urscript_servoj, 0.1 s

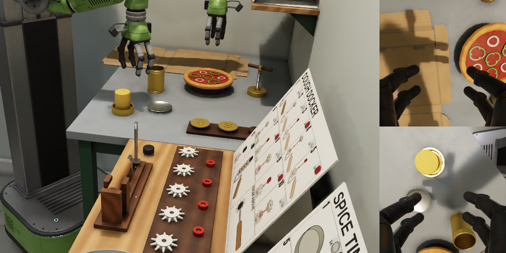R joints -35 -12 68 52 128 138 -11, 430 47 127, 0 0 -100, -99 11 0, 63, tips 19 -40 146, 18 40 147, -18 39 147, -18 -40 147. L joints 36 -16 75 50 125 141 -152, 419 442 149, 0 0 -100, 49 -87 0, 71, tips 18 44 146, 18 -44 147, -18 -44 147, -18 43 147. Torso joints 784. Base. Camera 1425 -793 605, -59 66 -46, 72 69 6
servoj([-0.6145, -0.2102, 1.1823, 0.9070, 2.2255, 2.3998, -0.1836]) # right
rq_move(127) # right
set_thumb([0.019, -0.040, 0.146]) # right
set_index([0.018, 0.040, 0.147]) # right
set_middle([-0.018, 0.039, 0.147]) # right
set_ring([-0.018, -0.040, 0.147]) # right
servoj([0.6263, -0.2758, 1.3080, 0.8806, 2.1855, 2.4652, -2.6468]) # left
rq_move(111) # left
set_thumb([0.018, 0.044, 0.146]) # left
set_index([0.018, -0.044, 0.147]) # left
set_middle([-0.018, -0.044, 0.147]) # left
set_ring([-0.018, 0.043, 0.147]) # left
set_torso([0.784])
set_base([0.000, 0.000, 0.0000])

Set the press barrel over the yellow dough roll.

servoj([-0.7513, -0.0938, 1.1533, 0.7870, 2.2733, 2.3435, -0.4477]) # right
set_middle([-0.018, 0.040, 0.147]) # right
servoj([0.6265, -0.2755, 1.3116, 0.8797, 2.1799, 2.4718, -2.6515]) # left
rq_move(110) # left
set_ring([-0.018, 0.044, 0.147]) # left
set_torso([0.783])
set_base([0.000, 0.000, -0.0001])
